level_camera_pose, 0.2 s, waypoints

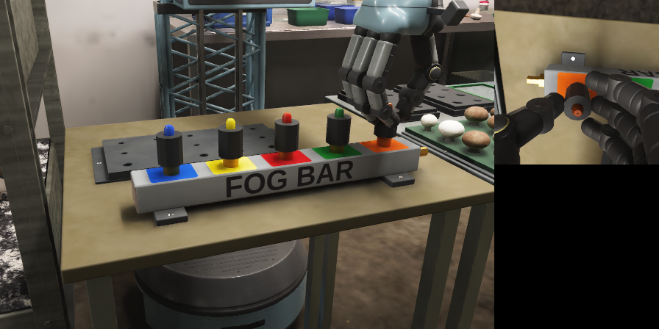R 207 183 651, 0 100 0, -93 0 -35, 27, tips 0 -25 176, 30 18 177, 0 26 178, -30 17 176. Camera 293, 0 39 92, 100 0 0
R552546413500600500407500465027t500500500i500500500m500500500r500500500

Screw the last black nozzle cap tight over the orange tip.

R551546413499600500401499511012t500508498i500501500m500489497r500501501
